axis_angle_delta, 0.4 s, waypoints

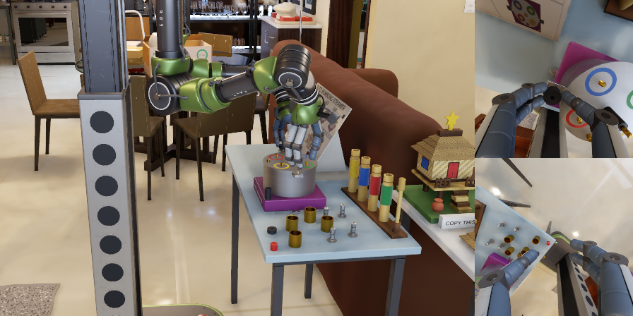R 382 -363 1062, 0 0 -100, -71 -71 0, 50, tips 0 -34 145, 12 33 147, -12 33 147. L 434 181 912, -1 3 -100, 30 -95 -3, 22, tips 0 20 145, 12 -19 146, -12 -21 146. Base. Camera 103 -1559 1501, 9 94 -34, 100 -9 1

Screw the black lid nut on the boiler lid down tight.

right position: 0.0 0.0 0.0; rotation: -0.63 0.77 0.04 0.1; gripper: 4.9; thumb: 0.0 0.0 0.0; index: 0.0 0.0 0.0; middle: 0.0 0.0 0.0
left position: -0.3 0.2 0.0; rotation: 0.05 0.03 1.00 11.1; gripper: 4.1; thumb: 0.0 1.0 0.0; index: 0.0 -1.0 0.0; middle: 0.0 -0.8 0.0
base: 0.1 0.0 0.0
